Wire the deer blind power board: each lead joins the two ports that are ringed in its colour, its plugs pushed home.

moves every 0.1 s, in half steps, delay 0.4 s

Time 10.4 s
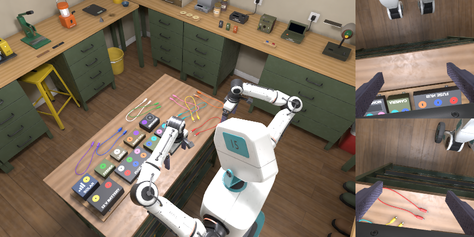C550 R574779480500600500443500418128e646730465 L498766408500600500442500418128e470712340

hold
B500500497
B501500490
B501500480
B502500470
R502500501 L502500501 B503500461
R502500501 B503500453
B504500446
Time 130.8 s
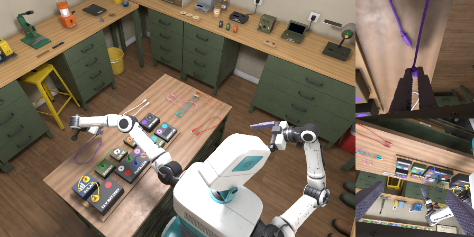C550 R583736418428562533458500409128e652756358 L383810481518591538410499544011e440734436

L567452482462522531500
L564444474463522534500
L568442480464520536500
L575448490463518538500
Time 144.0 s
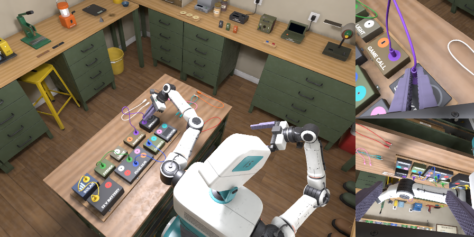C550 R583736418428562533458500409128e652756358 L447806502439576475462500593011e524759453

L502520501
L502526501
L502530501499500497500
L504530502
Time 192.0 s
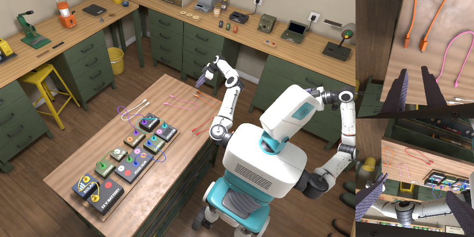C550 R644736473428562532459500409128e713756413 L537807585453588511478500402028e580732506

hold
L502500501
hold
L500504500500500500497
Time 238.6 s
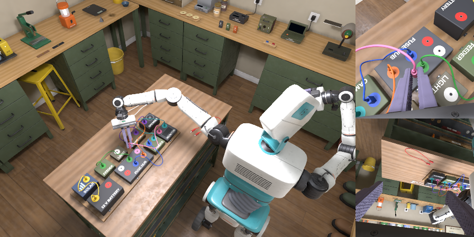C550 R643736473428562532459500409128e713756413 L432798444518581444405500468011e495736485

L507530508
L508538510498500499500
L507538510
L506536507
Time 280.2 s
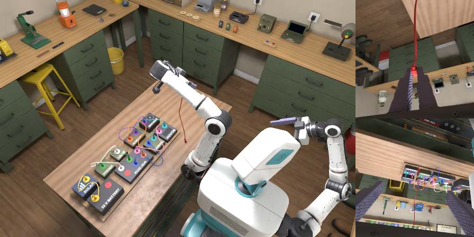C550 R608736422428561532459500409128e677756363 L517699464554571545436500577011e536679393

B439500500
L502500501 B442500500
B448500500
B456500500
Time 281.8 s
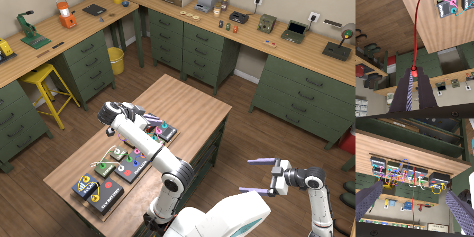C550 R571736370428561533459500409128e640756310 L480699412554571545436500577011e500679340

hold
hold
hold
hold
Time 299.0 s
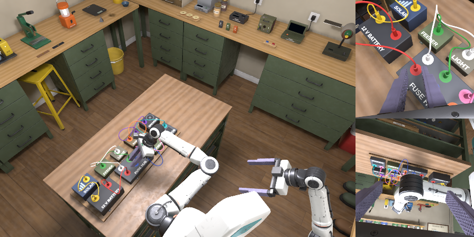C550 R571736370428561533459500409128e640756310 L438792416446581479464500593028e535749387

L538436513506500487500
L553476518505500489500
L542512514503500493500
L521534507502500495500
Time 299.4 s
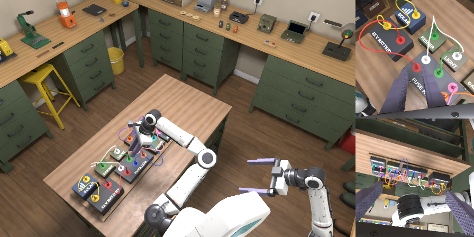C550 R571736370428561533459500409128e640756310 L441768417455587482464500593028e530731388

L507528503
hold
hold
hold
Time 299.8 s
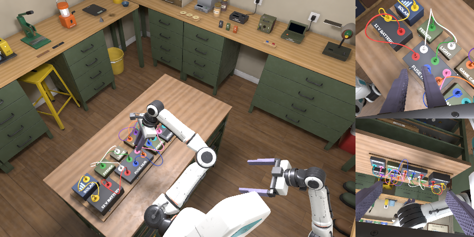C550 R571736370428561533459500409128e640756310 L450761420462591485464500593028e530726385

hold
hold
hold
hold
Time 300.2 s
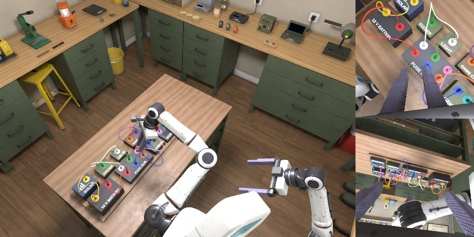C550 R571736370428561533459500409128e640756310 L451764421463592486464500593028e531727385

hold
hold
hold
hold
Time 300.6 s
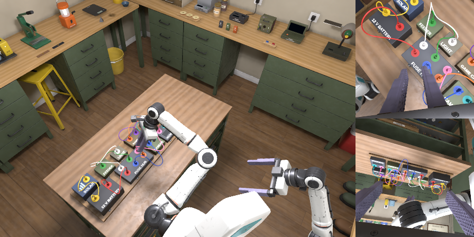C550 R571736370428561533459500409128e640756310 L451764421463592486464500593028e531727385

hold
hold
hold
hold
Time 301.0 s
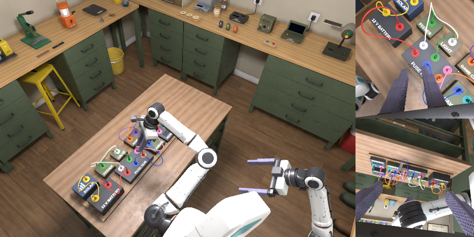C550 R571736370428561533459500409128e640756310 L451764421463592486464500593028e531727385

done
